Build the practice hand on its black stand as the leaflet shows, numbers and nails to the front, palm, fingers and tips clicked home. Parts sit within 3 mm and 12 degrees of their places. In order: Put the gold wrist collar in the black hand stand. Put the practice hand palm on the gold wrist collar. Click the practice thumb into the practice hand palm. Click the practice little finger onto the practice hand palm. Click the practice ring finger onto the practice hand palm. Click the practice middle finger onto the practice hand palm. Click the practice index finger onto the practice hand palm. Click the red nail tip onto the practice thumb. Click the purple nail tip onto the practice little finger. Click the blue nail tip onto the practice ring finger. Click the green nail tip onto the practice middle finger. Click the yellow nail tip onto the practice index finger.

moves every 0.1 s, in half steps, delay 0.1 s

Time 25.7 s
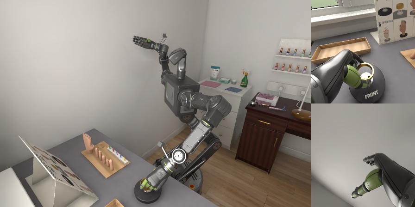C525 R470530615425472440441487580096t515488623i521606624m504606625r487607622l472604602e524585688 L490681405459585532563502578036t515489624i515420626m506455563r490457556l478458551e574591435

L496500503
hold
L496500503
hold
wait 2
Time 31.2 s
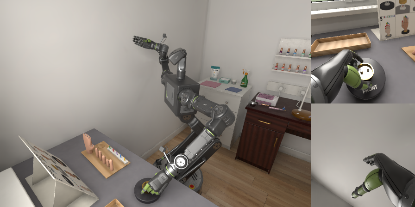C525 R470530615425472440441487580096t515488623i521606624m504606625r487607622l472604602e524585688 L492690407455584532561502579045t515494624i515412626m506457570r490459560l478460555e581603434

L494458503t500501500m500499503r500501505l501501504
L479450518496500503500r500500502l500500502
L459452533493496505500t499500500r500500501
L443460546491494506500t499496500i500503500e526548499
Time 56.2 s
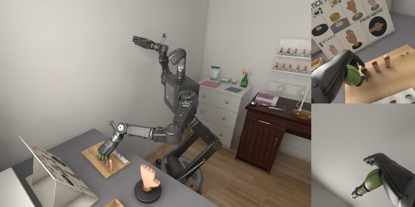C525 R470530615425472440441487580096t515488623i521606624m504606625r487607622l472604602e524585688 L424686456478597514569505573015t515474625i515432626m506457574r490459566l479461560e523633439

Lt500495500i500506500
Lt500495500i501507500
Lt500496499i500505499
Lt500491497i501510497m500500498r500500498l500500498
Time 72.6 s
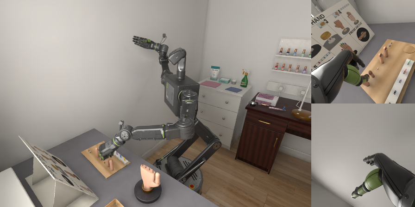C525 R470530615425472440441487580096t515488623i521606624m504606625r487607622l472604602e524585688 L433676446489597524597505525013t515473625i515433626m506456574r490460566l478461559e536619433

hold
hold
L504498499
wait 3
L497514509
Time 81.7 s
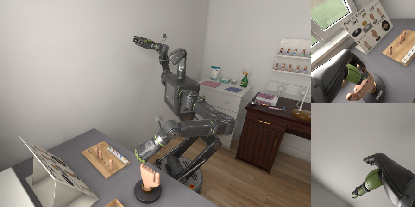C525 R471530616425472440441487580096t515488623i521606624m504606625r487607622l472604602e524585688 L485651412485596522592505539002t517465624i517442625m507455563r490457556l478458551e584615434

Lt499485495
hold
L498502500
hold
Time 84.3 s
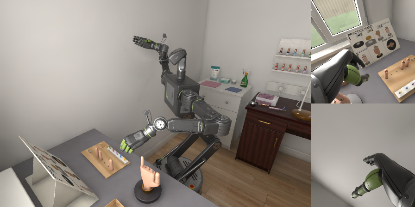C525 R470530615425472440441487580096t515488623i521606624m504606625r487607622l472604602e524585688 L459649432454587518573526563012t515472624i515433626m506456574r490460566l478461560e576615432

L418530563503484504500
L417530561501486496500
L418532563502490486500e376498499
L418534563500492478500e370494510
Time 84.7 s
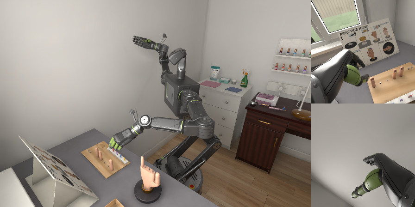C525 R470530615425472440441487580096t515488623i521606624m504606625r487607622l472604602e524584688 L442657445455588516568522570013t515473624i515433626m506456574r490460566l478461560e552616430

L417534561499494472500e366494523
L423538560501496469500e372498534
L430534555499496474500e386498542
L444534542499498480500e410500540
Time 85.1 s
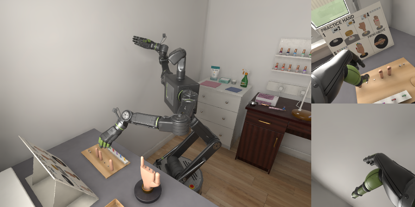C525 R470530615425472440441487580096t515488623i521606624m504606625r487607622l472604602e524584688 L425665458474595514568508573013t515473624i515433626m506456574r490460566l478461560e524615437

L468532524500500490500
L487526508
L498516502500500500500
hold
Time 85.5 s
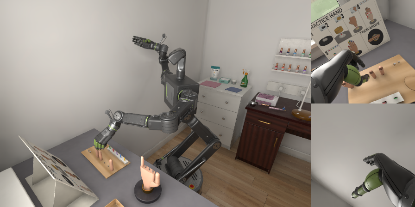C525 R470530615425472440441487580096t515488623i521606624m504606625r487607622l472604602e524585688 L420671461479597514569504573013t515473624i515433626m506456574r490460566l478461560e517616440

hold
hold
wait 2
L504498497
hold
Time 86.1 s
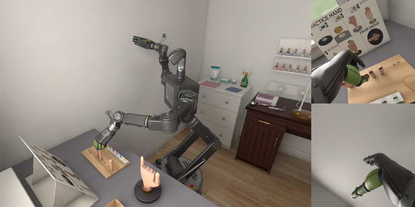C525 R470530615425472440441487580096t515488623i521606624m504606625r487607622l472604602e524585688 L421671461479597514569504573013t515473624i515433626m506456574r490460566l478461560e518616440

hold
hold
L491514506
L484530511t500499500
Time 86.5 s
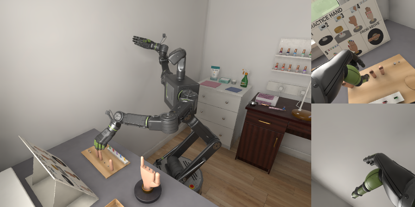C525 R470530615425472440441487580096t515488623i521606624m504606625r487607622l472604602e524585688 L420673461478597514569505573013t515473624i515433626m506456574r490460566l478461560e517617441

L486536511
L491534506i500502499
L496532503t500499500i500501499
L502528500i500501500
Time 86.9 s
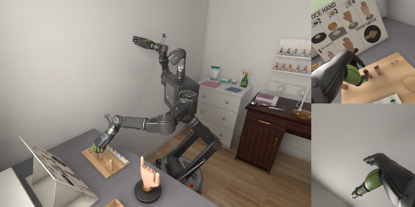C525 R470530615425472440441487580096t515488623i521606624m504606625r487607622l472604602e524585688 L417681463479597514569504573012t515472624i515435625m506456574r490460566l478461560e514621443

L502516500
hold
hold
L502498500t499496500i500506500
hold
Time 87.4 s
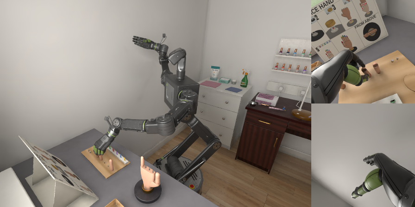C525 R470530615425472440441487580096t515488623i521606624m504606625r487607622l472604602e524585688 L418683463479597514569504573010t515471624i515435626m506456574r490460566l478461560e514622443

Lt500496500i501506500
Lt500496500i500505500
Lt501497499i501505498
Lt501491497i501511496m500500498r500500498l501500498
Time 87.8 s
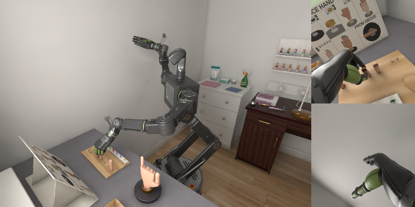C525 R470530615425472440441487580096t515488623i521606624m504606625r487607622l472604602e524585688 L418683463479597514569505573005t515469625i515440626m506456574r490460566l478461560e514622443

Lt502484494i503516493m500500497r500500497
Lt502482494i503516494l501500497
Lm500500497r500500497l501500497
Lm500500497r500500497
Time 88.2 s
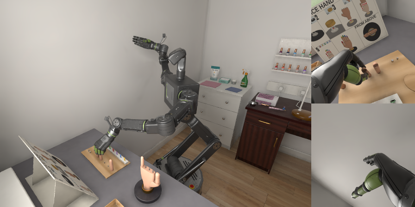C525 R470530615425472440441487580096t515488623i521606624m504606625r487607622l472604602e524585688 L418683463479597514569504573004t515468624i516442625m506456571r490460563l479461557e514622443

Lt501486496i502513496m500500497l500500498
Lt501491498i501508498m500500497r500500497l500500498
Lt500493498i500507498m500500497l500500498
L500494500t501493498m500500497r500500497l500499498
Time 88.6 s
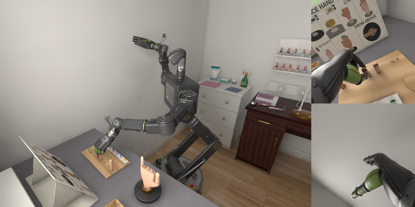C525 R470530615425472440441487580096t515488623i521606624m504606625r487607622l472604602e524585688 L418683463479597514569504573004t515468624i516441626m506456567r491460559l479461554e514622443

L500480500m500500497r499499498l500499498
L504464499m500500497
L515456493500498502500
L530458487m500499499r500498499l500499499
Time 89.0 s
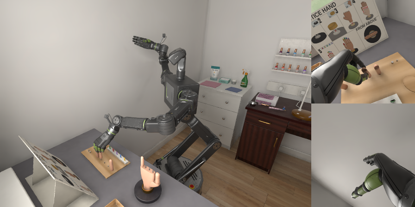C525 R469530615425472440441487580096t515488623i521606624m504606625r487607622l472604602e524585688 L419677462478597514568505573005t515468624i516441626m506456564r490459558l479460552e515619442

L550458475500498500500
L571460465500496498500
L583458461500496500500t501492498
L586458459500496500500t501490497i502510496m500500499
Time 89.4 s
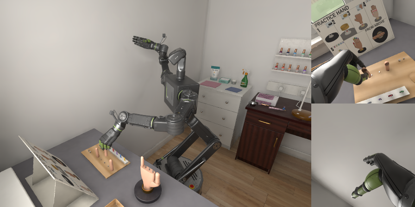C525 R470530615425472440441487580096t515488623i521606624m504606625r487607622l472604602e524585688 L432668456477596513566505575005t515468624i516441626m506455564r490458557l478459552e529616435

L588458458502496498500t501488497i502512496r500499499
L586458459502496498500t501486496i502513495
L586458459500496498500t501485495i502514495
L586458459500496498500t502483494i503516494
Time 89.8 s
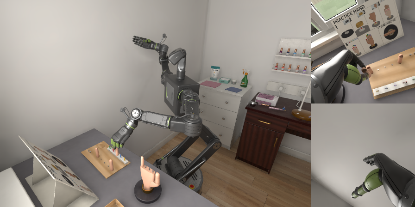C525 R470530615425472440441487580096t515488623i521606624m504606625r487607622l472604602e524585688 L452659447477597513564505577004t515468624i516441625m506455563r490457556l478459551e549613430

L586456459502494498500
L587458461t502484495l500499499
L587458461500496500500
L584458459500496500500
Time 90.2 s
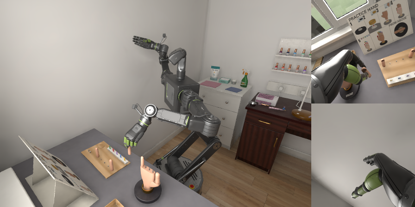C525 R470530615425472440441487580096t515488623i521606624m504606625r487607622l472604602e524585688 L471649438477597512561505579004t515467624i517441625m506455563r490457556l478458551e570614431

L584458459502496498500
L582460459502496498500
L571464455500496498500e561520524
L558472449500496498500t502487496i502514495e546522518
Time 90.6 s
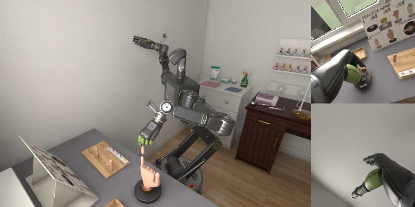C525 R470530615425472440441487580096t515488623i521606624m504606625r487607622l472604602e524585688 L489641429477597512558504581004t515467624i517441625m506455563r490457556l478458551e587617435

L531486446t502485495i502515494
L510498441t501490497i501510496
L492506443t501492498i500509497
L484508446500498500500t501494498i500507498
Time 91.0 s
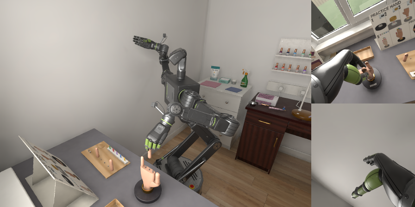C525 R470530615425472440441487580096t515488623i521606624m504606625r487607622l472604602e524585688 L493640416477597512557503582004t515467624i516441625m506455563r490457556l478458551e590618437

L484508454t501492498i501509498
L488506466t501493498i501507498l501500501
L493504483
L497502494
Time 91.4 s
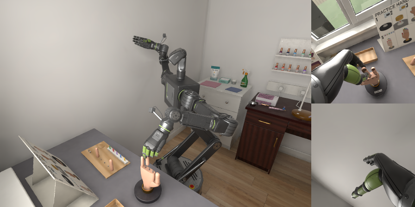C525 R470530615425472440441487580096t515488623i521606624m504606625r487607622l472604602e524585688 L491641409477597512557503582005t516468624i516441626m506455563r490457556l478458551e588617436

L498498498t500493498m500500501l500501500
Lr500501500
hold
hold
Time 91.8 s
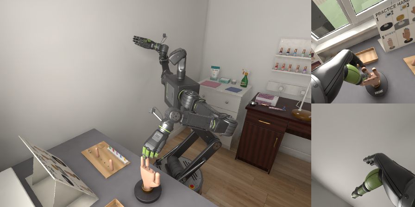C525 R470530615425472440441487580096t515488623i521606624m504606625r487607622l472604602e524585688 L491641408477597511557504582005t516468624i516441626m506455564r490458556l478459551e588617436

hold
hold
L494500503
hold
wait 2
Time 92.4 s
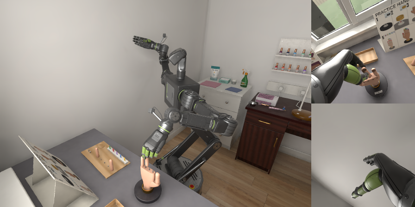C525 R470530615425472440441487580096t515488623i521606624m504606625r487607622l472604602e524585688 L490642408477597511557504582005t516468624i516441626m506455564r490458556l478459551e588617436

L496500503500504500500
L494502501498512502500
L492504501498518502500
L490504502498520502500
L492506501498516502500
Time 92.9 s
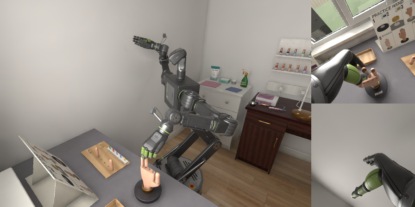C525 R470530615425472440441487580096t515488623i521606624m504606625r487607622l472604602e524585688 L489642409477597513564505576005t516468624i516441626m506455564r490458556l478459551e588617436

L494508501500510500500
L496508503500504500500
L496510503
L498510500
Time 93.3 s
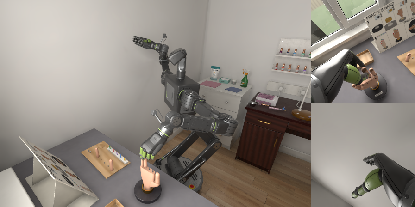C525 R470530615425472440441487580096t515488623i521606624m504606625r487607622l472604602e524585688 L489644409477596514569506572005t516468624i516441626m506455564r490458556l478459551e589617436

L498508500
L498508500
L498510500
L498498500t499493498i502509497
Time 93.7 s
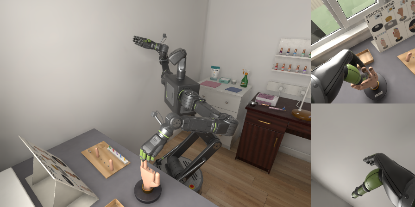C525 R470530615425472440441487580096t515488623i521606624m504606625r487607622l472604602e524585688 L489646409477596514569506572005t516468624i516441625m506455564r490458556l478459551e589617436

Lt499492498i502510497
Lm500500499r499499500
Ll500499500
Li501509497
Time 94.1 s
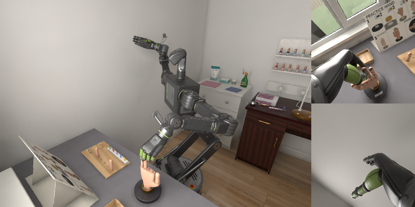C525 R470530615425472440441487580096t515488623i521606624m504606625r487607622l472604602e524585688 L489646409477596514569506572005t515468624i516441625m506455563r490457556l478459551e589617436

hold
L498500502t500493498i501507498
L498504502
L498508500m500500501
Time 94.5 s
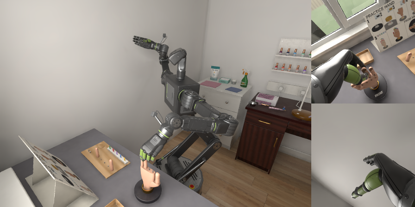C525 R470530615425472440441487580096t515488623i521606624m504606625r487607622l472604602e524585688 L489646409477596514569506572005t515468624i516441625m506455563r489457556l478458551e589617436

L496512501t500492498i501508497
L496514501t500490498i501510497
Lt500489497i501512496
Lt501487496i502513495m500500499
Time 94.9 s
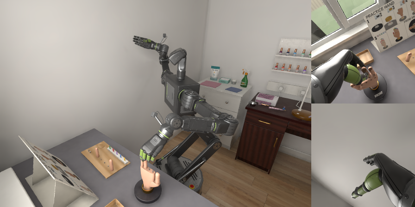C525 R471530616425472440441487580096t515488623i521606624m504606625r487607622l472604602e524585688 L488646409477596514569506572004t515467624i516441625m507455563r489457556l478458551e589617436

Lt501486496i502515495
Lt501484495i503517494
hold
L500516500
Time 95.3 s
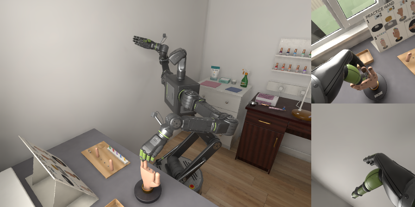C525 R470530616425472440441487580096t515488623i521606624m504606625r487607622l472604602e524585688 L488646409477596514569506572004t515467624i516441625m507455563r489457556l478458551e589617436

L500520498
L500524498
L500524498
L498500498
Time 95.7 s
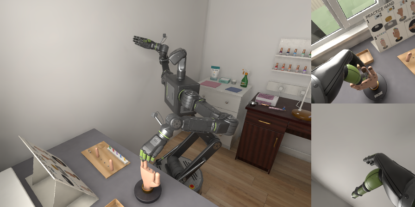C525 R471530616425472440441487580096t515488623i521606624m504606625r487607622l472604602e524585688 L489647409476596513569507572004t516467624i517442625m507455563r489457556l478458551e590617436

hold
L494504499
hold
hold
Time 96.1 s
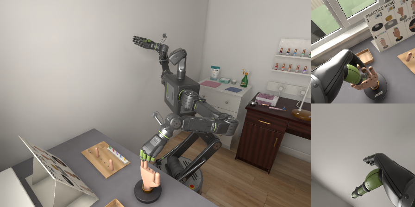C525 R470530615425472440441487580096t515488623i521606624m504606625r487607622l472604602e524585688 L489646409477596514569506572004t515468624i517443625m507455562r489457556l478458551e589617436

L496504501
L498500500
hold
L496500501
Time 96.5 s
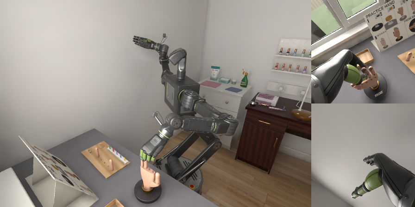C525 R470530615425472440441487580096t515488623i521606624m504606625r487607622l472604602e524585688 L489646409477596514569506572004t515468624i517443625m507455562r489457556l478458551e589617436

hold
L498498500
hold
Lt502483494i502515494
hold
Lt502486496i502512496
Lt501495499i501505499
Lt500501500i500499500
Lt500503500i500497500
Lt500504500i500496500
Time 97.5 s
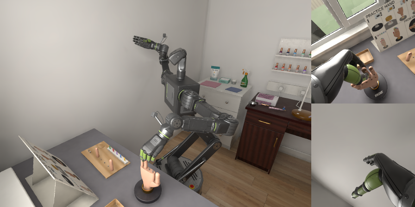C525 R470530615425472440441487580096t515488623i521606624m504606625r487607622l472604602e524585688 L489646409477596514569506572007t515470624i516441626m507455562r489457556l478458551e589617436

hold
Li499497500m500500501
Lt500499500i499498500m500500502r500500503l500500503
Lt500499500i499497500m500502505r500502506l501502505
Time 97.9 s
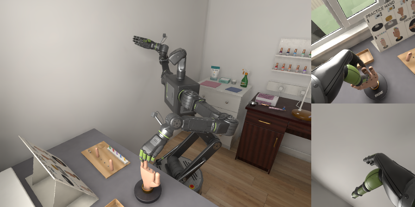C525 R470530615425472440441487580096t515488623i521606624m504606625r487607622l472604602e524585688 L489646409477596514569506572012t515473624i516437626m507455563r489457556l478458551e589617436

L496484503m500501505r501504505l501503506
L495468505t499501500i499498500r500502505l501501503
L484464513499498508500m500502504r500500502l500500502
L467472522499494516500t500502500i500499500m500502504r500500502l500500502
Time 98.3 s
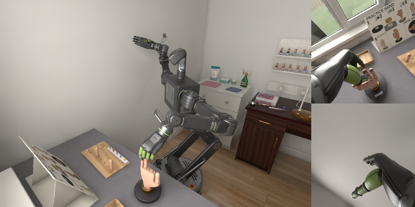C525 R470530615425472440441487580096t515488623i521606624m504606625r487607622l472604602e524585688 L488642409476596514569506572012t515472624i515434626m507456568r490460563l478460557e588617436

L455496532496490523500t500501500m500501504r500500502
L446518540497488529500t500501500r500500502
L439532545497488531500r500500502
L433538548497490527500t500501500i499499499m500499501l501500501
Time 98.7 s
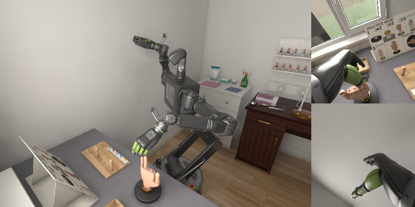C525 R470530615425472440441487580096t515488623i521606624m504606625r487607622l472604602e524585688 L477642416458590509561520577013t515473624i516433626m507458572r490460565l478460559e588617436

L428540551499494518500m500499501
L426542551
L425546550501502492500m499499501
L427546547502506479500
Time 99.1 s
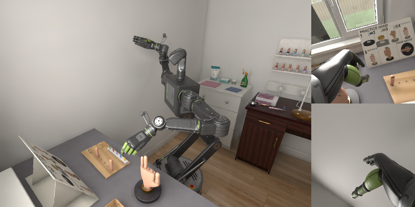C525 R470530615425472440441487580096t515488623i521606624m504606625r487607622l472604602e524585688 L460653429451587508557526578014t515474624i515432625m507457573r490460566l479460560e573615431

L431544545503508471500l500501500
Re500500500 L436542540503510469500m500500501e396488498
L443542536503510471500
L451538531502510475500
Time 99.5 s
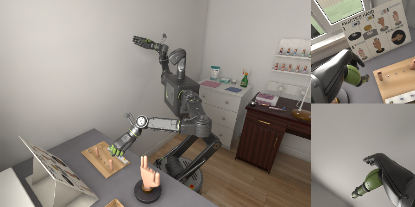C525 R470530615425472440441487580096t515488623i521606624m504606625r487607622l472604602e524585688 L448662436469594512565512575015t515474624i515432625m506457574r490460566l479461560e556614430

L467536522502506486500
L484530511
L494518503500500500500
L500506500
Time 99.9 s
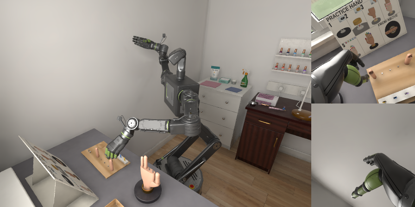C525 R470530615425472440441487580096t515488623i521606624m504606625r487607622l472604602e524585688 L442670440478597514569505572015t515474624i515432625m506457574r490460566l479461560e543614431

L500500500500500500500
hold
hold
hold
hold
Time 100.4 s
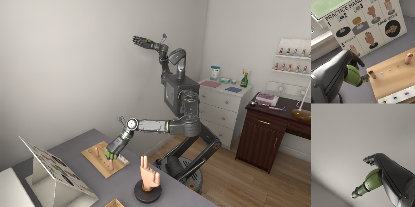C525 R470530615425472440441487580096t515488623i521606624m504606625r487607622l472604602e524585688 L442671440478597514569505572015t515474624i515432625m506457574r490460566l479461560e543614431

hold
L502498500
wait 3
L491512506
L483528509i500499500
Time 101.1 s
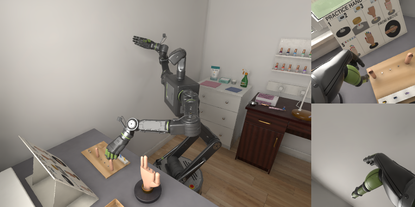C525 R470530615425472440441487580096t515488623i521606624m504606625r487607622l472604602e524585688 L442671440478596514569505572015t515474624i515432625m506457574r490460566l479461560e542615431

L485536509t501495499i501504499m500500499r500500499
L490534504t500499500i500502500m500499500r501500500
L496532503t501495499i501504499m500500499r500500499
L500526500t501491498i501508498m500500497r500500497l501499498
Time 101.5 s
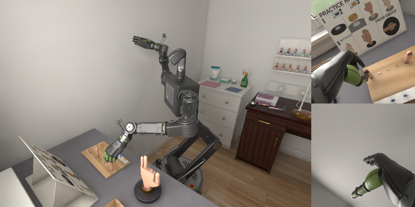C525 R470530615425472440441487580096t515488623i521606624m504606625r487607622l472604602e524585688 L439678442478597515569505572012t515472624i515434625m506457574r490460566l479461560e538617432

L500514500t500501501i500500501m500500501r499500500l500499500
L500504500t500498500i500501500m500500501
Lt500493498i501506498m500500498r500499498l500500498
Lt501485496i502514496r500500497
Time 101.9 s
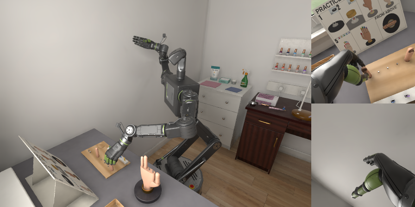C525 R470530615425472440441487580096t515488623i521606624m504606625r487607622l472604602e524585688 L439681442478597514569505572008t516469624i516436625m506457574r490460565l478460559e538618432

Lt501486496
Li501513497m500500497r500500497l501499498
Lt501487496i501513496m500500497l501499498
Li502514496m500500497r500500497l501499498
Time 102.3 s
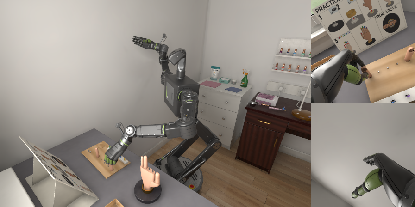C525 R470530615425472440441487580096t515488623i521606624m504606625r487607622l472604602e524585688 L439681442478597514569505572004t515467623i516438625m506457569r490460561l479460556e538618432

Lt501485495m500500497r500499497l500500498
Lm500500497l500500498
L500496502
L500480502t502485495m500499498r500499498l500499498
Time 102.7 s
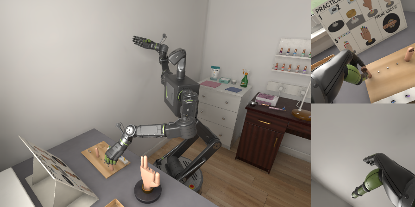C525 R470530615425472440441487580096t515488623i521606624m504606625r487607622l472604602e524585688 L439681442478597514569505572004t515467623i516438625m506457565r490459558l479460553e538618432

L502462500
L513454496500498500500
L529456493t503486496i501514495m500499499r500499499l500499499
L550452485500496500500
